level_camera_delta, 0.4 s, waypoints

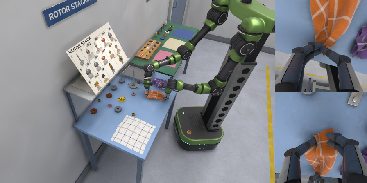R 105 1133 1139, 1 100 2, 13 -2 99, 27, tips 0 -22 143, 12 22 145, -12 24 145. L 268 1125 1088, -10 99 5, 19 -3 98, 0, tips 0 5 142, 12 -5 144, -12 -7 144. Base. Camera 1153, 2 70 71, 100 -2 0

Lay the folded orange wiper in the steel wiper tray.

R499500496500500500473t500515497i500485498m500485498 L500500500t500483490i500513494m500515493 B500500500
